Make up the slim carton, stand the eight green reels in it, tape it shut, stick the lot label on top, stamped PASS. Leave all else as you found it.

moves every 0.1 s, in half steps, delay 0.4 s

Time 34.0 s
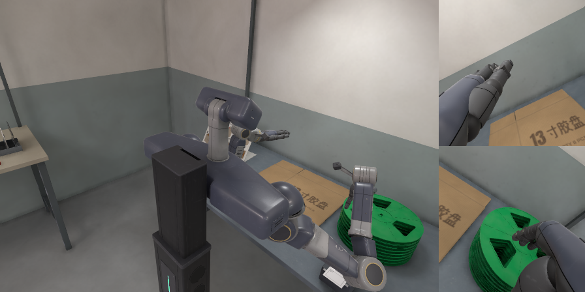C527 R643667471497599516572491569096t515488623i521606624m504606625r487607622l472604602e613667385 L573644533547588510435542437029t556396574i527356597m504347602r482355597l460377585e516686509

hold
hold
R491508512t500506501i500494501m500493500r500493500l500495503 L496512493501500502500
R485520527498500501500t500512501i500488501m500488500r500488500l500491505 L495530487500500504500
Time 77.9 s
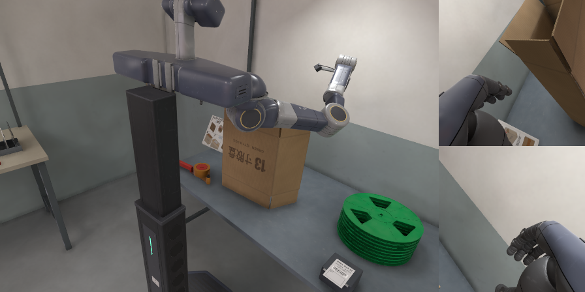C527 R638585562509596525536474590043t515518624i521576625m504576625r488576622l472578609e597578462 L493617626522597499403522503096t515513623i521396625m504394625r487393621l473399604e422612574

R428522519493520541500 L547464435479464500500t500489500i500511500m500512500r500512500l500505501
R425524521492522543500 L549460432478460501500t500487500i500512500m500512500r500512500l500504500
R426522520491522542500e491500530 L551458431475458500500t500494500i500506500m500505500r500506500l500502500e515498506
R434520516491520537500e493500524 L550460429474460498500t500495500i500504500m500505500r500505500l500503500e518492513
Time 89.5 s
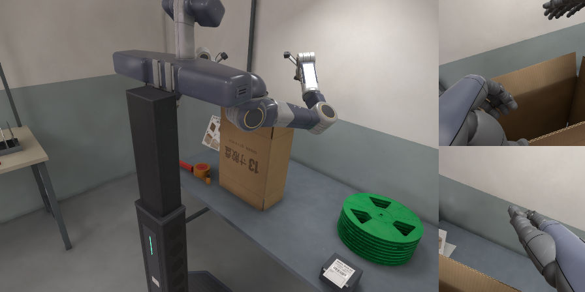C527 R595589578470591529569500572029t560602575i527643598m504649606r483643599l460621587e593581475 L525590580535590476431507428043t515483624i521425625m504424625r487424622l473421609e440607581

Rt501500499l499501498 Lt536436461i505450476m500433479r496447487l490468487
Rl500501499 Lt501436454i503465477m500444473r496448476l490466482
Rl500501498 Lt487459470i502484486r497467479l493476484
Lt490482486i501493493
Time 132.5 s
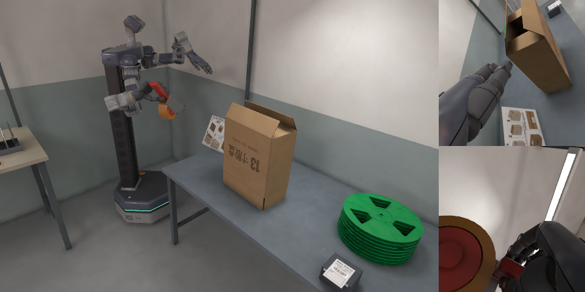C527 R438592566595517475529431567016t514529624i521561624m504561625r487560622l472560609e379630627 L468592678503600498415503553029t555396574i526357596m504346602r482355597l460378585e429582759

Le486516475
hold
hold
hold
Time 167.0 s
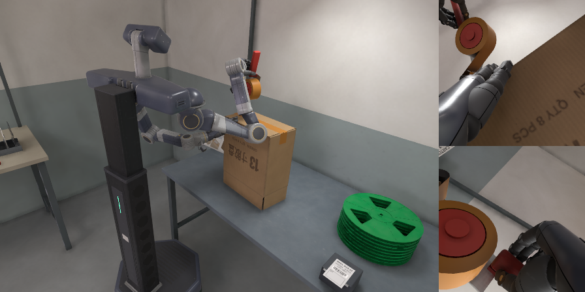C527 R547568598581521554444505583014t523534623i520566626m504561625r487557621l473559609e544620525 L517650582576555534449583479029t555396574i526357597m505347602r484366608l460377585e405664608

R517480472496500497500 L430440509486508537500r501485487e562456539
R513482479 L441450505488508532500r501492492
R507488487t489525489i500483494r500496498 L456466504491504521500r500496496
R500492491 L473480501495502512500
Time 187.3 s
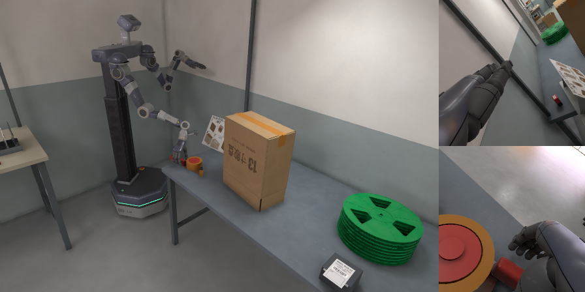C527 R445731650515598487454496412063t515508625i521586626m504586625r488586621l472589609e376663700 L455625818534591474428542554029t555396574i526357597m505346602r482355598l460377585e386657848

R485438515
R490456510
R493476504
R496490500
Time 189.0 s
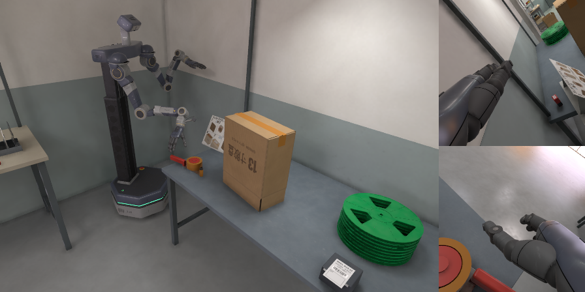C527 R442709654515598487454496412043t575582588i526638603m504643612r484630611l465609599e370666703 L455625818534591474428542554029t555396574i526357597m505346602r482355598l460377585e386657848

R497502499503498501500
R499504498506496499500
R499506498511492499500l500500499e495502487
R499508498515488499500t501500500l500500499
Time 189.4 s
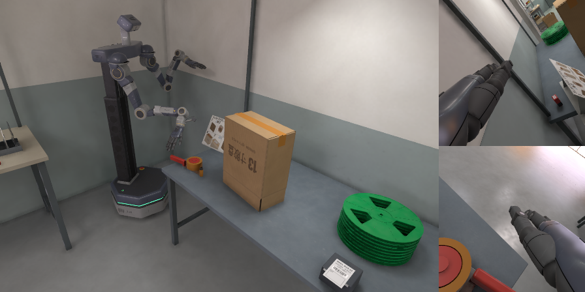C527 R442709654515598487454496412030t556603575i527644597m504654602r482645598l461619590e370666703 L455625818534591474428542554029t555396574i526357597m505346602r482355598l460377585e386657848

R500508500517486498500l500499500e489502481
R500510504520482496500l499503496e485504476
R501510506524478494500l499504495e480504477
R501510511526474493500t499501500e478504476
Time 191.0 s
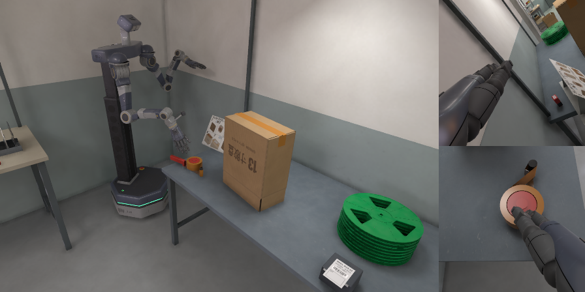C527 R447702678528570566545551427029t555604575i527643597m504653602r482645597l460620588e348670690 L455624818534591474428542554029t555396574i526357597m505346602r482355598l460377585e386657848

R495390549517478443500e472502515
R491386542514482442500t499501500e476502518
R487386535514488442500t501500500e478502519
R484386525513492445500e483504519
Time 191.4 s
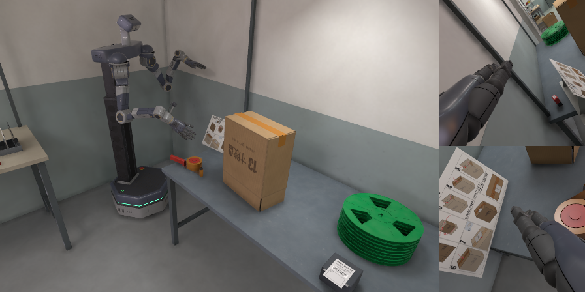C527 R448682692534547581578534448030t556604574i527643597m504653602r482645597l460620588e340671692 L455624818534591474428542554029t555396574i526357597m505346602r482355598l460377585e386657848

R479388516512496448500t499500500e487502518
R476394511511500450500t499500500e489502517
R475404505510502456500e491502516
R475416500508504461500e494500515
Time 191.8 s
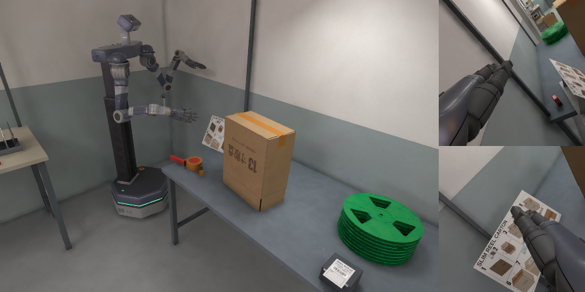C527 R446655700541524588591501458030t556604574i527643597m504653602r482645597l460621588e335672697 L455625818534591474428542554029t555396574i526357597m505346602r482355598l460377585e386657848

R476426497509504467500e496500514
R477438496508504473500l500502497e500500512
R482452496506504478500e500500509
R485464494505502484500
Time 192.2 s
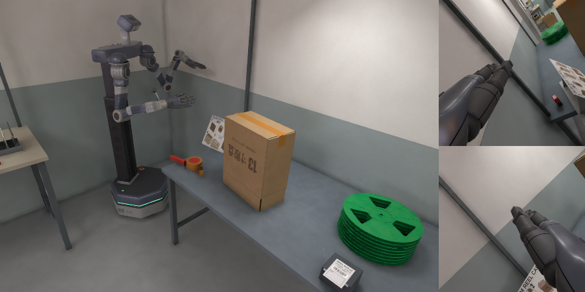C527 R441633701546503588586473456030t555604574i527643597m504653602r482645597l460621588e333672701 L455624818534591474428542554029t555396574i526357597m505346602r482355598l460377585e386657848

R489478497503500489500
R493490499
hold
hold
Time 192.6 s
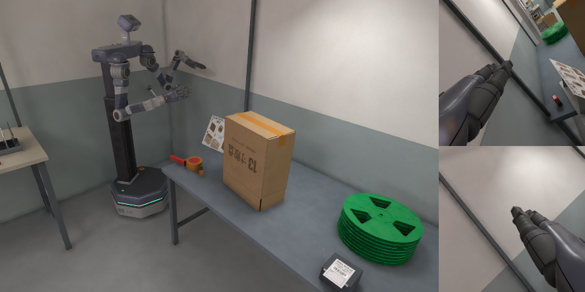C527 R438622701548492587579461453030t555604574i527643597m504653602r482645597l461621588e333672703 L455624818534591474428542554029t555396574i526357597m505346602r482355598l460377585e386657848

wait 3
R496500500
hold
hold
R497500499
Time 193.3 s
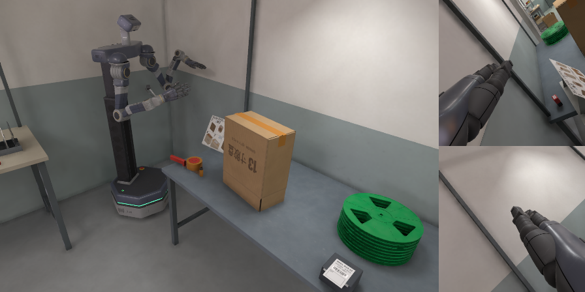C527 R437620700548490587578459452030t555604574i527643597m504653602r482645597l461621588e333672703 L455624818534591474428542554029t555396574i526357597m505346602r482355598l460377585e386657848

B500498501
B500493503
B500486506
B501478508
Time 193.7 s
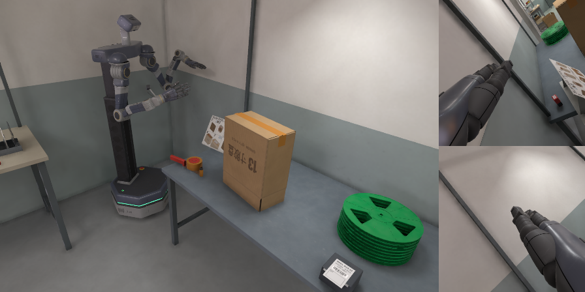C527 R437620700548490587578459452030t555604574i527643597m504653602r482645597l461621588e333672704 L455625818534591474428542554029t555396574i526357597m505346602r482355598l460377585e386657848

B501471511
B501464514
B501458516
B501453518
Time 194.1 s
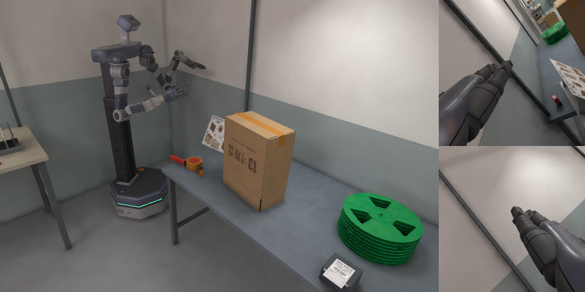C527 R437620697547490588579459454030t555604574i527643597m504653602r482645597l461621588e333672698 L453625816534590475427543553029t555396574i526357597m505346602r482355598l460377585e384657843

B502448520
B502443522
B502439524
B502436525
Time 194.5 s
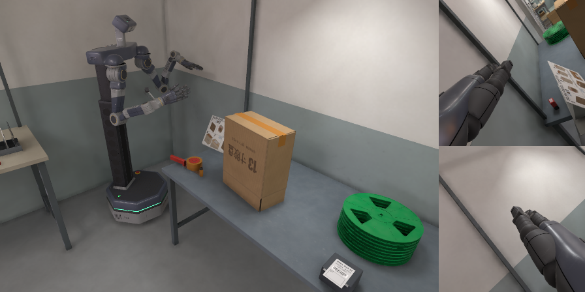C527 R437621684542490590581459457030t555604574i527643597m504653602r482645597l461621588e333672680 L448625803535591477424542550029t555396574i526357597m505346602r482355598l460377585e377657828

B503433526
Rl500499500 B503431527
B503430527
Rl499502497 B503429527
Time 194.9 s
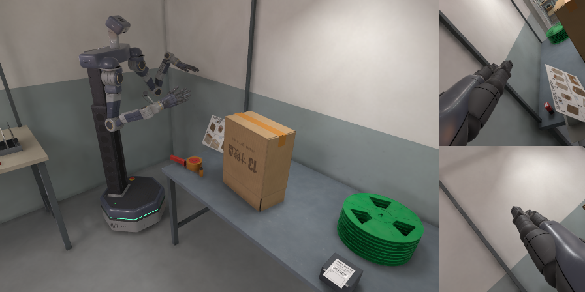C527 R438621668537490593583459463030t555604574i527643597m504653602r482645597l461621588e334672661 L441625788537591479421542545029t555396574i526357597m505346602r482355598l460377585e371657811

Rl499504495 B503429528
B503430528
B503432527
B502434525
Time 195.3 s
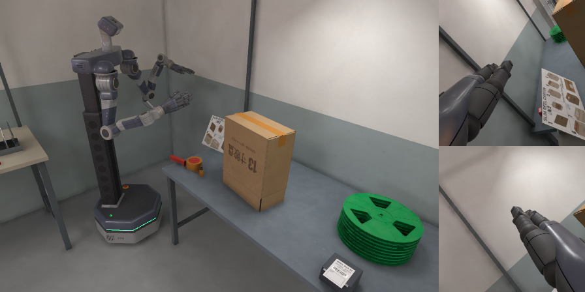C527 R442621644528490596586459471030t555604574i527643597m504653602r482645597l461619591e339672624 L434625764539591482418542537029t555396574i526357597m505346602r482355598l460377585e360657777

B502437524
B502441523
B502446521
B502451519
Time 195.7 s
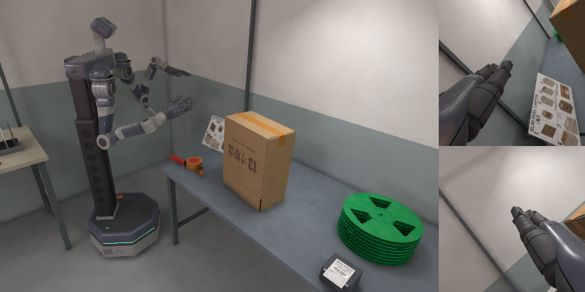C527 R447621624520490597589459478030t555604574i527643597m504653602r482645597l461620589e346672596 L429624742540591486415542530029t555396574i526357597m505346602r482355598l460377585e354657749

B502456517
B501461515
B500468513
B500475510
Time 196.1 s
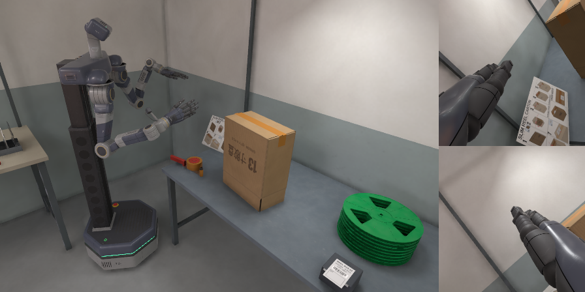C527 R451621609514490598590459483030t555604574i527643597m504653602r482645597l461620588e352672578 L427624726541591488413542525029t555396574i526357597m505346602r482355598l460377585e352657732

B501481507
B501488505
hold
B501495502
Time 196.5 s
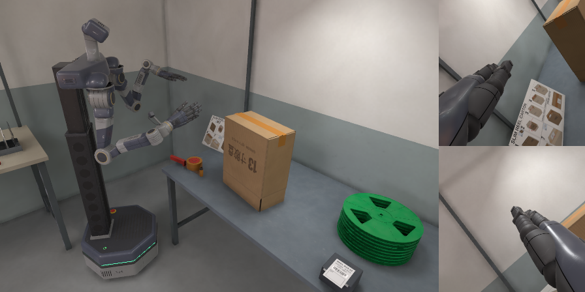C527 R456621597509490599590459487030t555604574i527643597m504653602r482645597l460620588e359672560 L425624713541591490412542521029t555396574i526357597m505346602r482355598l460377585e350657713

B503486506
B506474511
B508464514
B510456517
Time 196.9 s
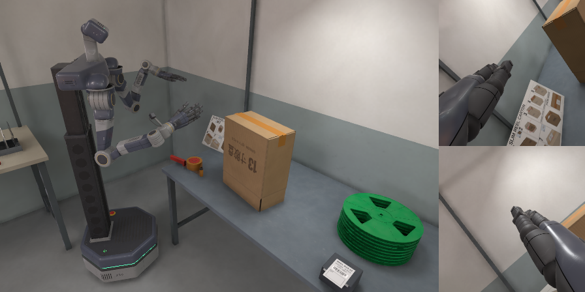C527 R457621596508490599591459488030t555604574i527643597m504653602r482645597l460621588e360672556 L425625711541591490412542520029t555396574i526357597m505346602r482355598l460377585e350657710

B513449520
B515444523
B515440525
B515437527
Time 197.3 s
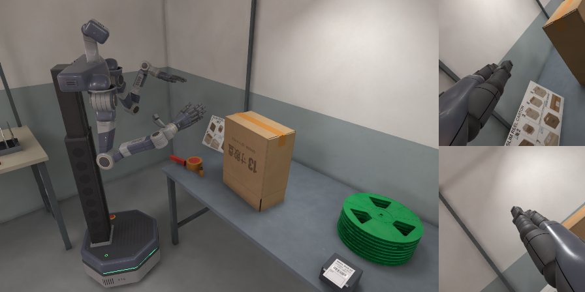C527 R464621587504490599591459492030t555604574i527643597m504653602r482645597l460621588e369672544 L427624701542591492411542517029t555396574i526357597m505346602r482355598l460377585e353657697

B516436527
B516437526
B515440524
B514444523
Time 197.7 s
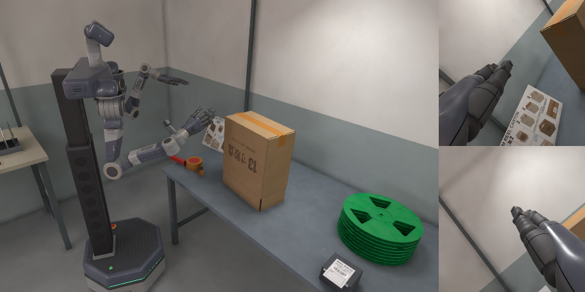C527 R477621574497490599591459499030t555604574i527643597m504653602r482645597l460621588e386672523 L433625685542591495410542510029t555396574i526357597m505346602r482355598l460377585e358657674

B513449521
Rl500499500 B511456518
B508465514
Rl500502497 L495500503 B506475511
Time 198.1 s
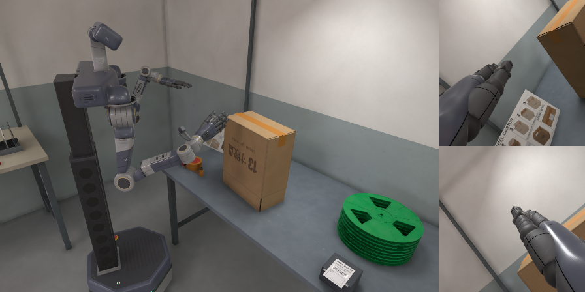C527 R493621559489490599591459506030t555604574i527643597m504653602r482645597l460621588e405672502 L440624667542591499409542503029t555396574i526357597m505346602r482355598l460377585e366657651

B504485507
B502494503
B500493502
Rl499503496 B499485506
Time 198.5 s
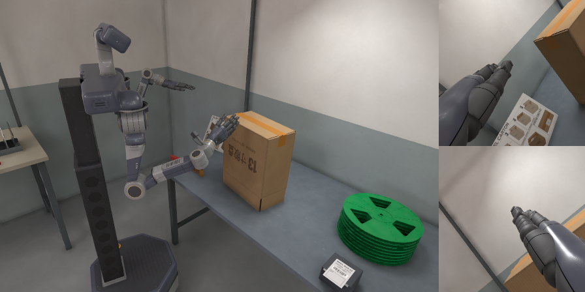C527 R503621552485490598591459510030t555604574i527643597m504653602r482645597l461618591e418672491 L445624656542591501409542499029t555396574i526357597m505346602r482355598l460377585e372657638

B499473511
B500462514
B500453517
B500446521
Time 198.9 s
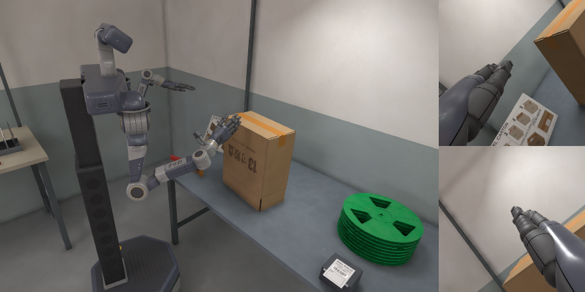C527 R503620552483490598591459511030t555604574i527643597m504653602r482645597l461620589e419672490 L444625656543591500410543497029t555396574i526357597m505346602r482355598l460377585e372657636

B500440523
B500437525
B500435525
B500435525
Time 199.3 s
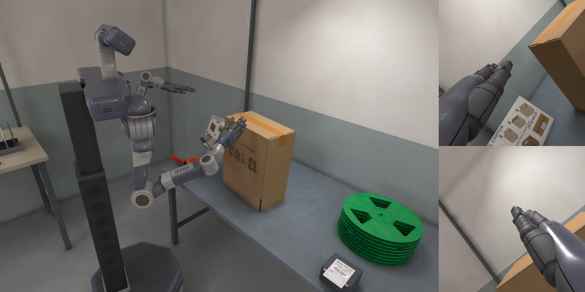C527 R511621541479490597590459515030t555604574i527643597m504653602r482645597l461621588e428672477 L447624642542591503410542494029t555396574i526357597m505346602r482355598l460377585e375657622

B500436525
B500439524
B500444522
B500451519
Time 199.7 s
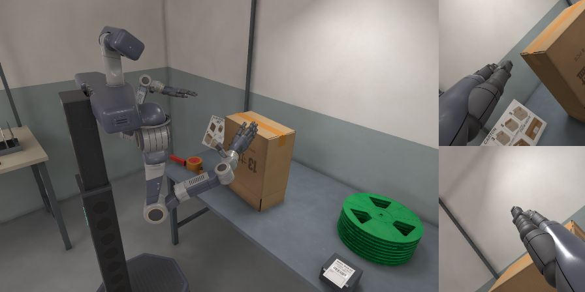C527 R524620524471490595588459523030t555604574i527643597m504653602r482645597l461621588e450672451 L452625619542591506411542486029t555396574i526357597m505346602r482355598l460377585e383657590

B500460516
B500469512
B499479508
B499489504
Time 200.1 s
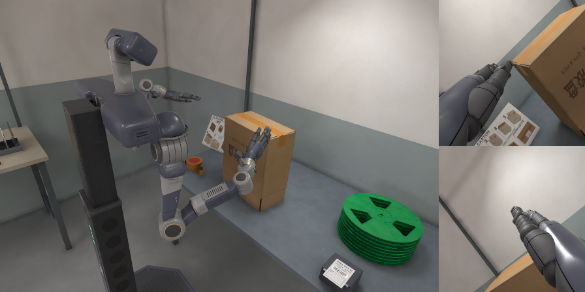C527 R535621512465490593587459528030t555604574i527643597m504653602r482645597l461621588e463672437 L457624603541591509412542480029t555396574i526357597m505346602r482355598l460377585e389657572

B504497501
B516501500
B530502500
Rl500499501 B541501501
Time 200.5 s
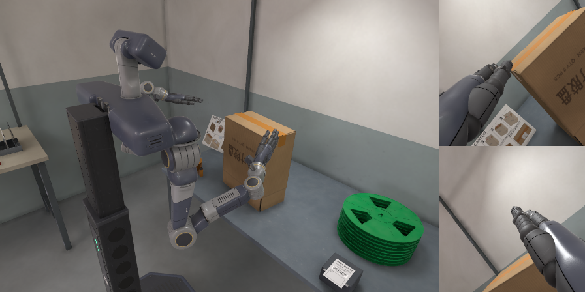C527 R542621506462490592586459531030t555604574i527643597m504653602r482645597l461621588e474672427 L461624594541591511412542477029t555396574i526357597m505346602r482355598l460377585e394657559

Rl500502497 B544501500
B541501500
B532501500
B517500500
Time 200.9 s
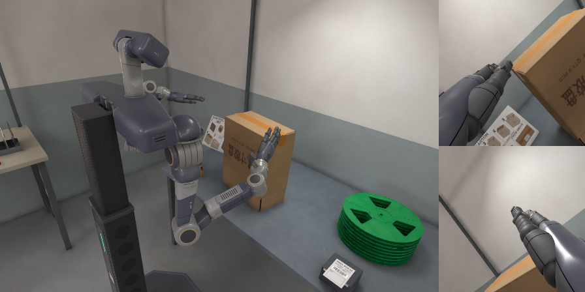C527 R548620514462490592586459531030t555604574i527643597m504653602r482645597l461621588e482672435 L467624602542590511413543477029t555396574i526357597m505346602r482355598l460377585e403657567

hold
Rl499502497
hold
R503504501500502500500
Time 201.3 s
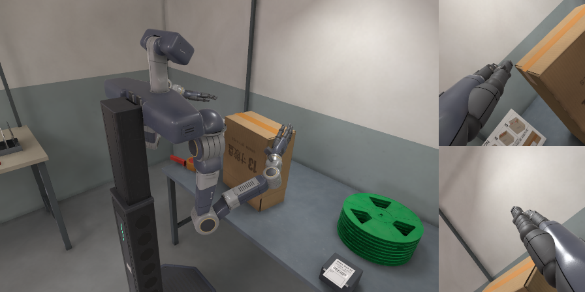C527 R561621525462490592586460532030t555604574i527643597m504653602r482645597l461621588e492672445 L480625613541591510412542477029t555396574i526357597m505346602r482355598l460377585e413657576

hold
hold
hold
hold
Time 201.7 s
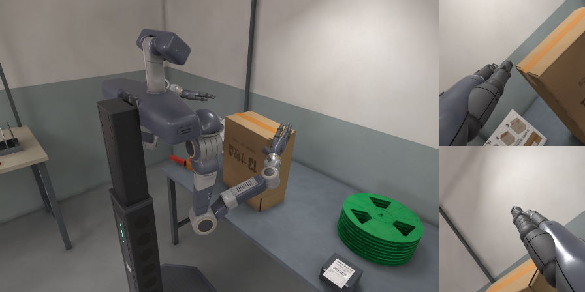C527 R559620523462490592586459530030t555604574i527643597m504653602r482645597l461620588e492672444 L478624611541590511412543477029t555396574i526357597m505346602r482355598l460377585e413657575

hold
hold
R499502498 L502502499
R500510500e501508497 L502508499e501508502
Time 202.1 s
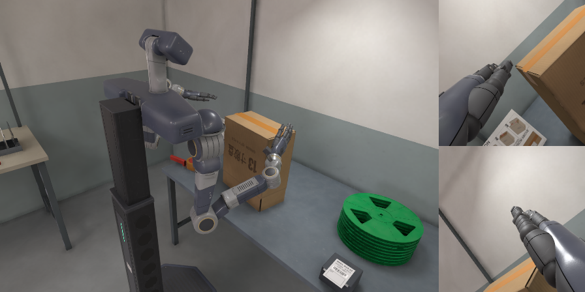C527 R560621524462490592586459531030t555604574i527643597m504653602r482645597l461620588e492672445 L479625612541591510412542477029t555396574i526357597m505346602r482355598l460377585e413657576

R499518498e504518495 L499516498e501518502
R498524496e504528495 L498524496e499526503
R498532496e503536496 L498532496e499534503
R498542496e500540500 L499540498e500542500
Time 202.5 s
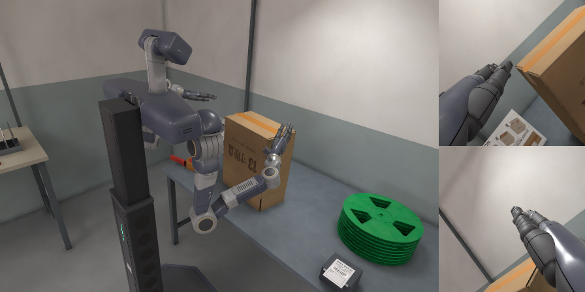C527 R560621524462490592586459531030t555604574i527643597m504653602r482645597l461620588e491672445 L479625611541591510412542477029t555396574i526357597m505346602r482355598l460377585e413657576

R498548496e494542510 L499548498e502546495
R499552498e491542516 L499552498e501548490
R499546498e497542506 L499546498e502544495
R498540496e503540496 L499538498e501540502
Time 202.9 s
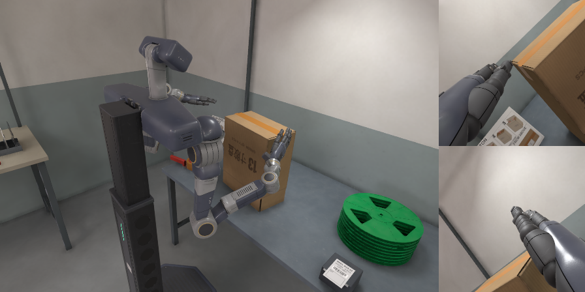C527 R560629524462490592586459531030t555604574i527643597m504653602r482645597l461621588e491681445 L479633611541591510412542477029t555396574i526357597m505346602r482355598l460377585e413666575

R498538496e503540496 L498536496e501540502
R498540496e502540499 L498540496e500540500
R499538498e503540496 L499538498e501540502
R499540498e502540499 L499538498e501540502
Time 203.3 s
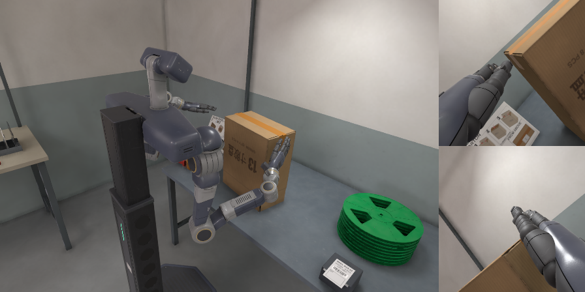C527 R560640524462490592586459531030t555604574i527643597m504653602r482645597l461621588e490690447 L479644612541591510412542477029t555396574i526357597m505346602r482355598l460377585e413676574

R499538498e503540496 L499538498e499540503
R498540496e501540497 L499540498e500540500
R498538496e501540497 L499538498e501540502
R500540496e500540500 L500540496e500540500
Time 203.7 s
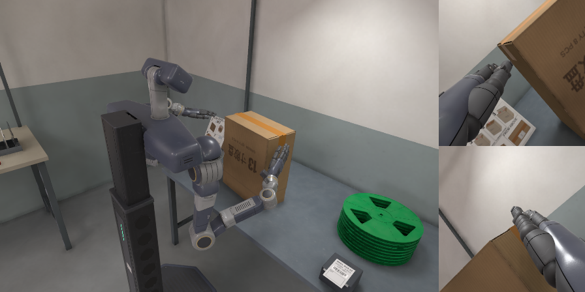C527 R560649524462490592586459531030t555604574i527643597m504653602r482645597l460621588e490699448 L479652611541591510412542477029t555396574i526357597m505346602r482355598l460377585e413685574

R497540499e503540496 L500538496e501540502
R499540498e501540497 L499538498e501540502
R499540498l500499500e500540500 L499540498e500540500
R499538498e503540496 L499538498e499538503
